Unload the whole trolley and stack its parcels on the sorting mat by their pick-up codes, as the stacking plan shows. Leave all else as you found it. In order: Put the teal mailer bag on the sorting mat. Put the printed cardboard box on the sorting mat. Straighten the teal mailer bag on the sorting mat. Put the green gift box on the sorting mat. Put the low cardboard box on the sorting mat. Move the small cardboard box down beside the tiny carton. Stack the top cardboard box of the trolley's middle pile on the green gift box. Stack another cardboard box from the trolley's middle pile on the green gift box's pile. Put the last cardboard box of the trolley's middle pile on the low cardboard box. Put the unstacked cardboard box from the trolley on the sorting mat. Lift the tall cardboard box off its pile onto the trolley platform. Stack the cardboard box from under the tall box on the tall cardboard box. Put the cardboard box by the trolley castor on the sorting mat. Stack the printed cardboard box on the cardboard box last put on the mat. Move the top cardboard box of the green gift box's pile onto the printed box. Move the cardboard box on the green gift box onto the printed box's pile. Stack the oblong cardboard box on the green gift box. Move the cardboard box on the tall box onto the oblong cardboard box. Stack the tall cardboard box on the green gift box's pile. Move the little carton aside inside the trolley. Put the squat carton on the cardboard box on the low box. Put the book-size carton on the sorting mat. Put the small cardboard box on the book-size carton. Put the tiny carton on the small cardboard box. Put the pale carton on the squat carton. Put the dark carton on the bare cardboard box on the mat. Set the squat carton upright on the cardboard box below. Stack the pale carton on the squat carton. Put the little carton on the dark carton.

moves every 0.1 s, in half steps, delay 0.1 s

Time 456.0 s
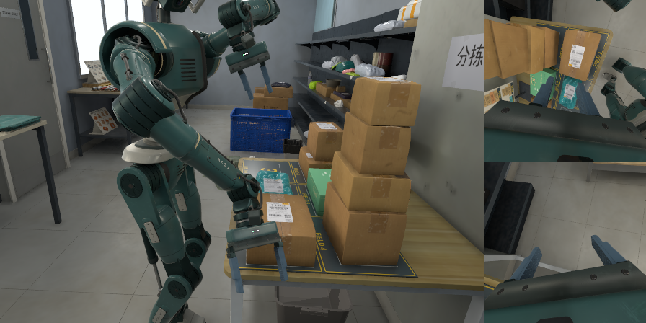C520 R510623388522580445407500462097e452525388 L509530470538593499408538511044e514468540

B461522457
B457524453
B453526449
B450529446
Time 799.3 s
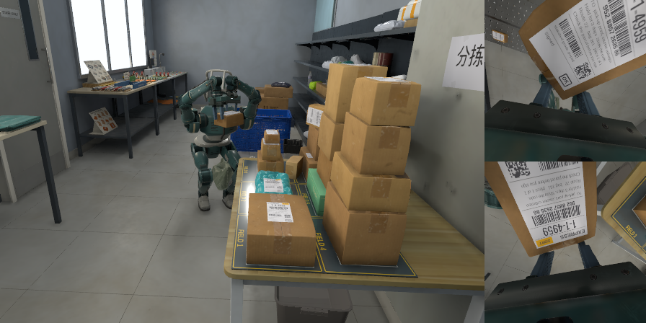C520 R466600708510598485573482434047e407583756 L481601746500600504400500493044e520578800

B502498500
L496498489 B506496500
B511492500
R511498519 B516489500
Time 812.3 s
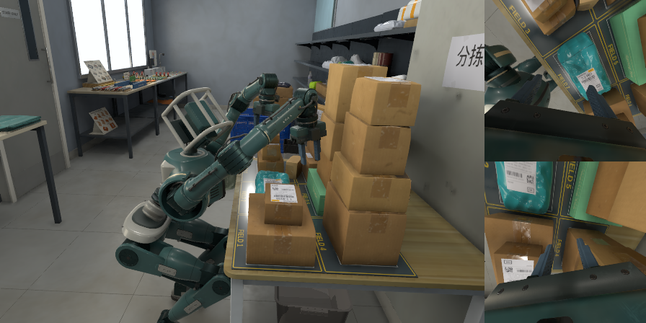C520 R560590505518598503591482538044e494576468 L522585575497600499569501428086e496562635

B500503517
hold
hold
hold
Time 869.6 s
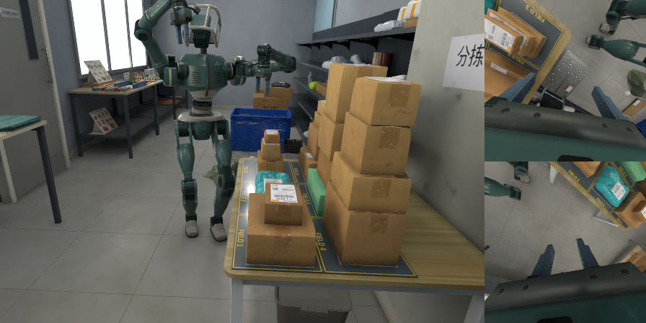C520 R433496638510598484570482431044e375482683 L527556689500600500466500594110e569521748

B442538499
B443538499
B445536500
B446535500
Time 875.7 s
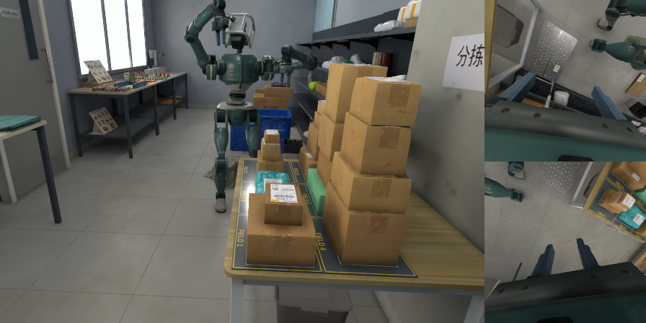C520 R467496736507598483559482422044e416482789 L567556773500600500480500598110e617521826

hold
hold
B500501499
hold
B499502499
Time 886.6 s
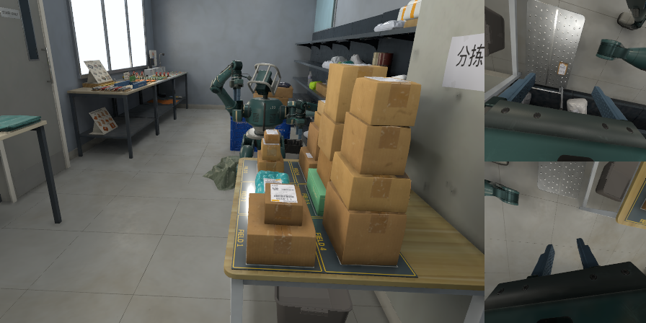C520 R490582761503598482539482410044e453568825 L597642774500600500504500600110e658608813

R500532500e504536500 L500532500e498536499
R500526500e508532502 L500524500e498532499
R500518500e506522501 L500516500e498522499
R500510500e502512501 L500510500
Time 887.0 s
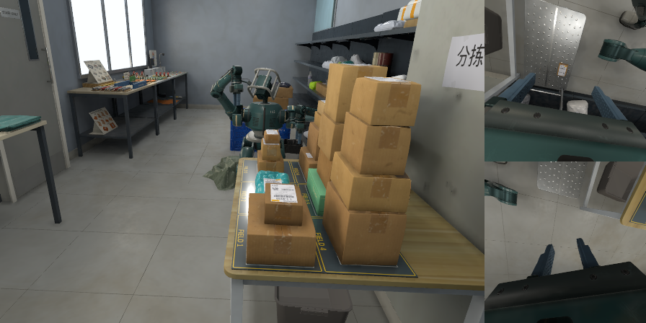C520 R490588761503598482539482410044e454574825 L597648774500600500504500600110e658613813

hold
hold
L500504500
L504516500
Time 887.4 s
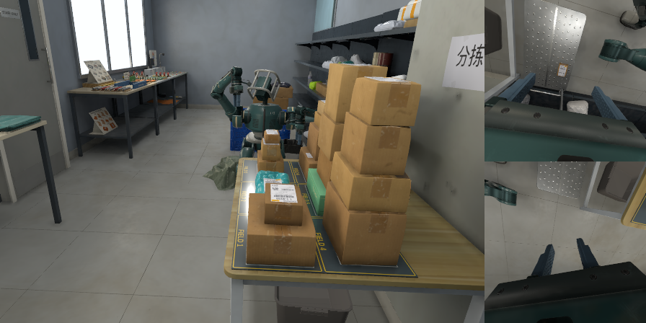C520 R490589761503598482539482410044e454575825 L597649774500600500504500600110e658615813

R500502500 L511532501
L518552500
L524568501
L529584500
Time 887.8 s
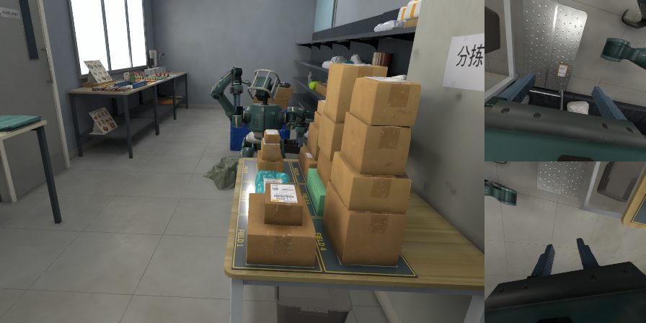C520 R490590761503598482539482410044e454575825 L599658774500600500504500600110e661620815

L532594502
L535596501
L533596500e516526523
L533598500e514522522
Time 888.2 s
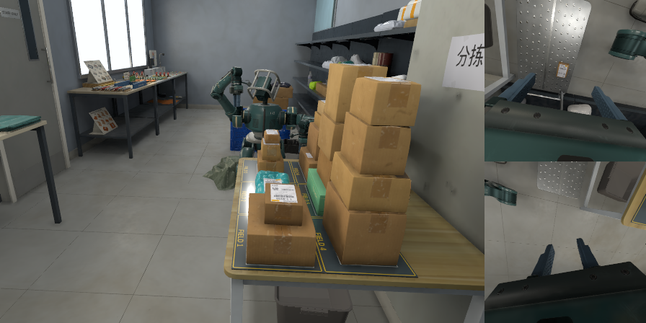C520 R490590761503598482539482410044e454575825 L605676774500600500504500600110e665626820

L535598501
L535598501
L534598503
L534596503499500497500
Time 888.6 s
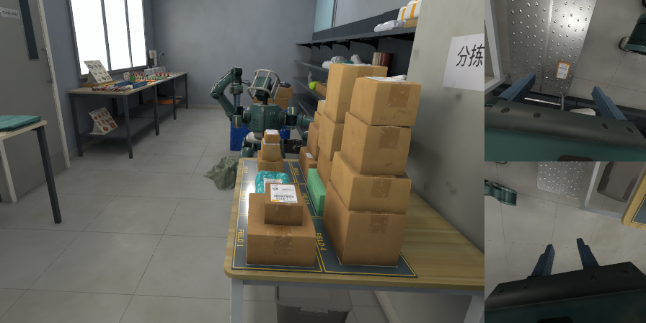C520 R490590761503598482539482410044e454576825 L613697774499600501504499600110e668631824

L535598501
L533596500
L533598500e494522495
L532596502
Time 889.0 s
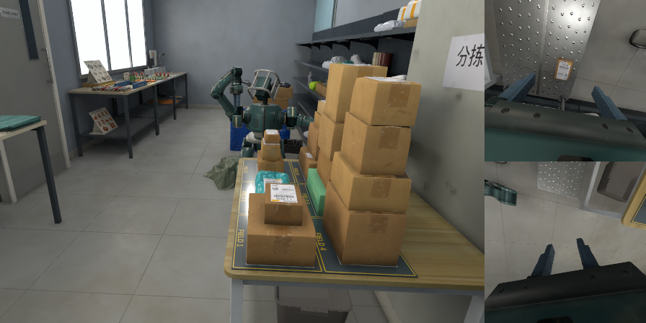C520 R490590761503598482539482410044e454575825 L620719774500600501504499600110e668637825

L532594502
L534594503
L533596500
L533598500
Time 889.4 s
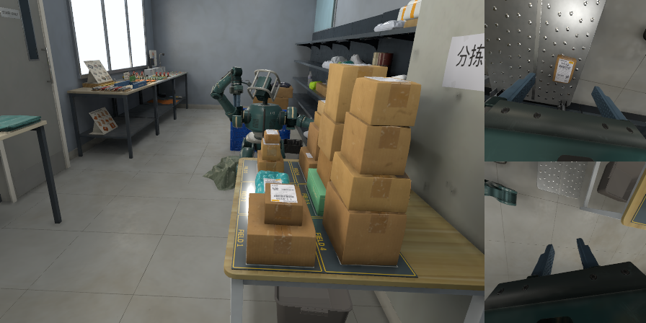C520 R490590761503598482539482410044e454575825 L628742774500600501503499600110e664646823

L532594502
L530584501
L526574501e474538485
L520556501e479526488
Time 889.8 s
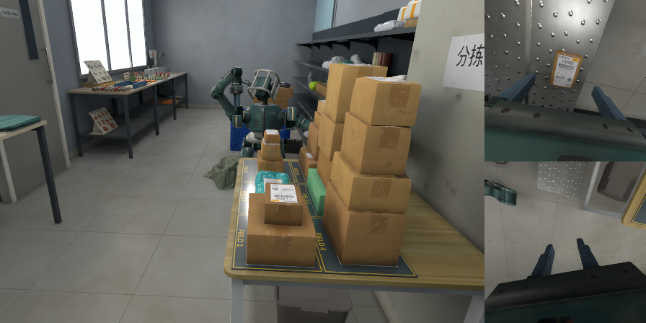C520 R490590761503598482539482410044e454575825 L635762774500600500503500600110e659655820

L513536500
L506518501
hold
hold
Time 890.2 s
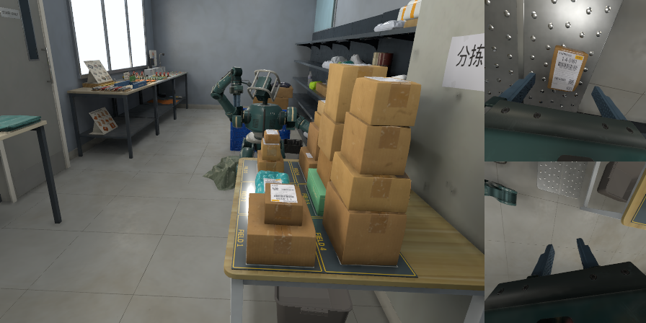C520 R490590761503598482539482410044e454576825 L637769774500600500503500600110e657658819

L500514500
L501532503500498500500
L500550504500496500500
L498562504500496500500
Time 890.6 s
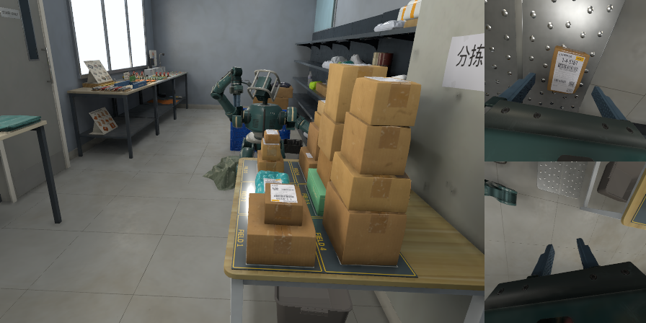C520 R490590761503598482539482410044e454576825 L637774774500600500502500600110e654662819

L498568504500496500500
L499568502
L501558503
L502540501
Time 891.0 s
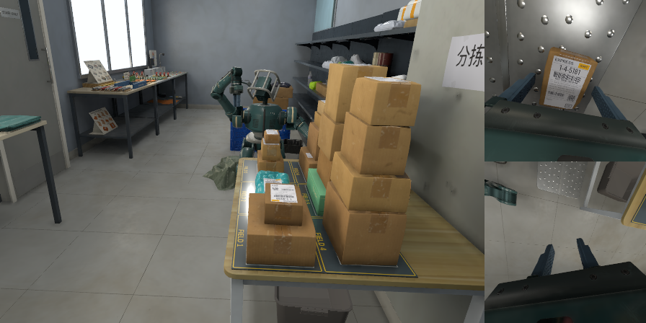C520 R490590761503598482539482410044e454576825 L637789775499600501500499600110e644674818

L503524499
L500514500
L498506499
L500502500
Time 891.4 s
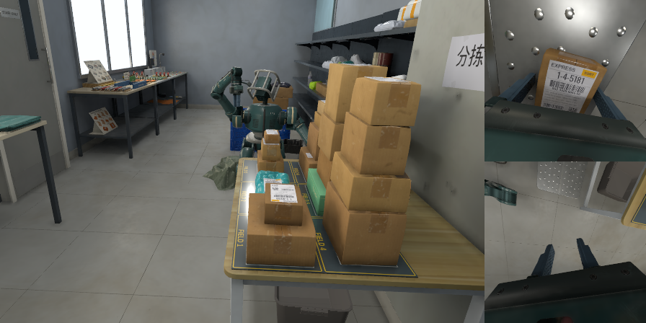C520 R490590761503598482539482410044e454576825 L637793775500600500500500600110e640678819

hold
hold
L500500500500500500493
hold
hold
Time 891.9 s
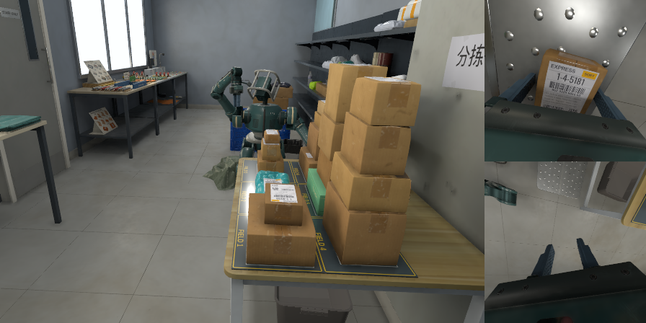C520 R490590761503598482539482410044e454576825 L637794775500600500500500600105e640678819

L500500500500500500493
hold
L500500500500500500493
hold
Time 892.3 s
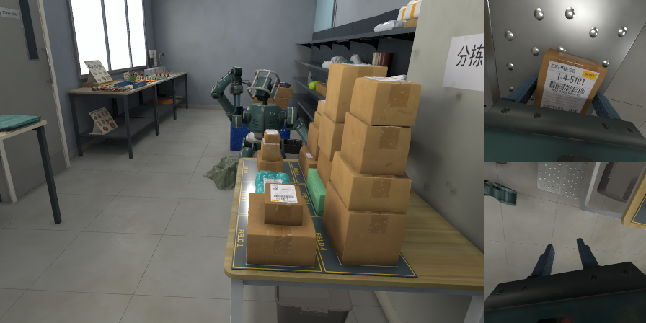C520 R490590761503598482539482410044e454576825 L637794775500600500500500600091e640678819

L500500500500500500493
hold
L500500500500500500493
hold
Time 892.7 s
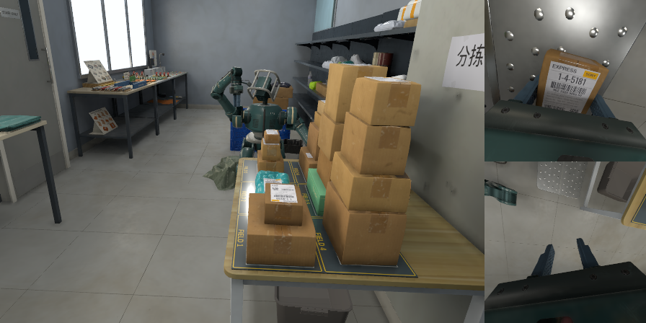C520 R490590761503598482539482410044e454576825 L637794775500600500500500600081e640678819

L500500500500500500493
L500496500500500500504
L500490500
L500474496500498500500
L497454492500494500500
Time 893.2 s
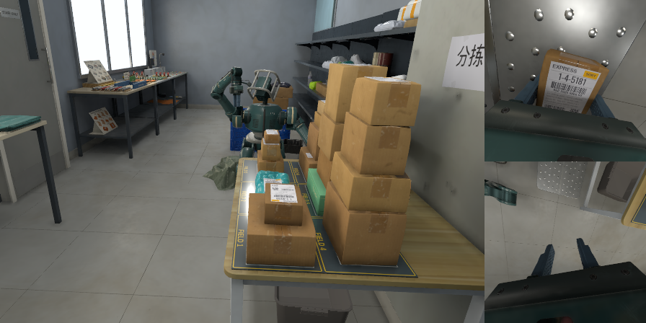C520 R490590761503598482539482410044e454576825 L637792775500600500500500600080e642675819

L494434488500490500500e544442488
L493418483500486500500
L491406478500482500500
L487404476502480501500
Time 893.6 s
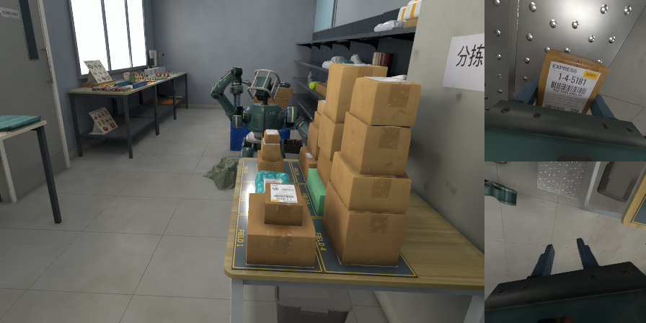C520 R490590761503598482539482410044e454575825 L636777772500600500491500600080e653662817

L486402473502478501500
L485400471500478500500
L486402473500478500500e524448501
L486400473499478502500
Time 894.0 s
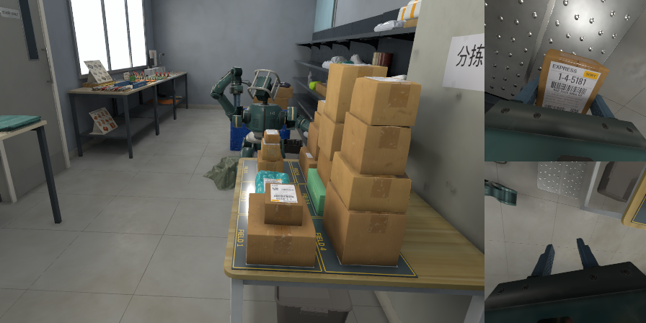C520 R490590761503598482539482410044e454576825 L633755766500600500475500597080e659650818

L486400473502478501500
L487400472502478501500
L487402472500478500500
L486400473500478500500
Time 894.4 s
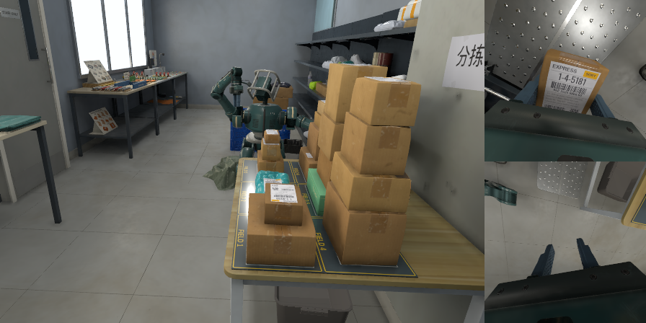C520 R490590761503598482539482410044e454576825 L630733761500600500459500591080e663642819

L486400473500478500500e503464495
L486400473500478500500e501464494
L486402473500480500500e499466493
L486402473500478500500
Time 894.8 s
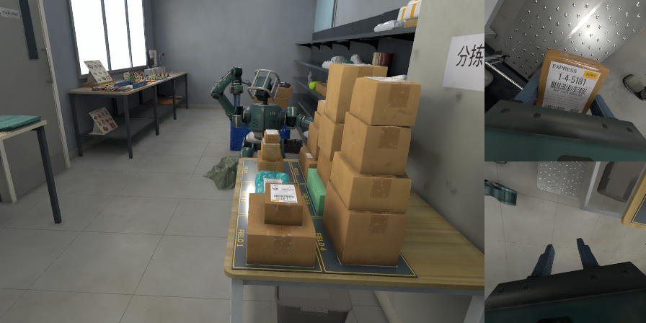C520 R490590761503598482539482410044e454576825 L627711755500600500444500583080e663634818

L486400473500478500500
L488402474502478501500
L488402474502478501500
L486400473500478500500
